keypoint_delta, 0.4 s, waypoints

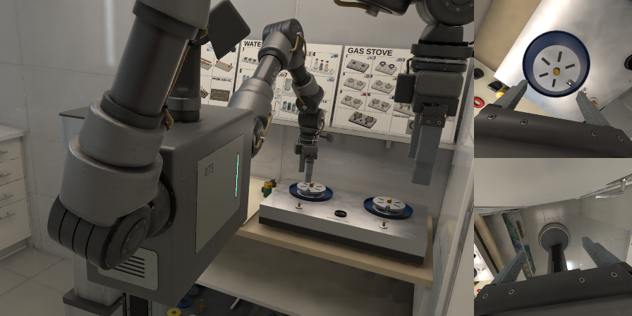R 255 152 508, 0 100 0, -36 0 -93, 110. L 270 472 1345, 0 100 1, 5 1 -100, 96. Base. Camera 631, 2 30 95, 100 -5 0

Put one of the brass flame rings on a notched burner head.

R499499501501501499501501499 L420507504510500570488501428 B501500500
